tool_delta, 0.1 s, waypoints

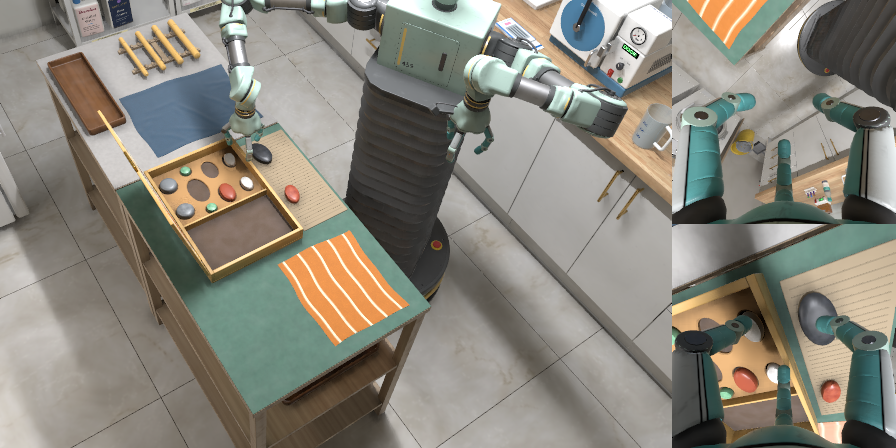R -150 1529 1395, -3 100 3, 97 3 -24, 81, tips 0 -48 147, 42 24 147, -42 24 147. L 415 1182 1114, 0 100 0, -43 0 90, 73, tips 0 45 146, 39 -22 146, -39 -22 146. Base. Camera 1604, 7 81 59, 100 -9 0

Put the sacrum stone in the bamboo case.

R526536513496498507501t500500500i501500500m500500500 L500500500500500499501t500500500i500500500m500500500 B500499500
